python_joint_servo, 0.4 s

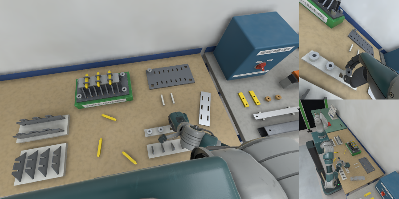R joints -24 49 -36 130 -14 -60 64, 280 -164 50, -1 -1 -100, 100 0 -1, 19, tips 15 29 124, 24 63 125, 6 64 125, -10 41 57, -22 41 51. Torso joints 892. Base. Head -10 64. Camera 111 -15 742, 43 -7 -90, -17 -98 0
arm.servo_j([-0.421, 0.859, -0.620, 2.261, -0.248, -1.045, 1.115])
arm.gripper.move(0.019)
arm.move_thumb(0.015, 0.029, 0.124)
arm.move_index(0.024, 0.063, 0.125)
arm.move_middle(0.006, 0.064, 0.125)
arm.move_ring(-0.010, 0.041, 0.057)
arm.move_little(-0.022, 0.041, 0.051)
torso.move(0.892)
base.move(0.000, 0.000, 0.000)
head.move(-0.174, 1.116)

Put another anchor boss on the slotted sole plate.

arm.servo_j([-0.224, 0.929, -0.579, 2.165, 0.017, -1.003, 1.027])
arm.gripper.move(0.005)
arm.move_thumb(0.016, 0.048, 0.118)
arm.move_index(0.022, 0.055, 0.123)
arm.move_middle(0.006, 0.055, 0.121)
arm.move_ring(-0.010, 0.043, 0.056)
arm.move_little(-0.021, 0.041, 0.052)
head.move(-0.174, 1.114)
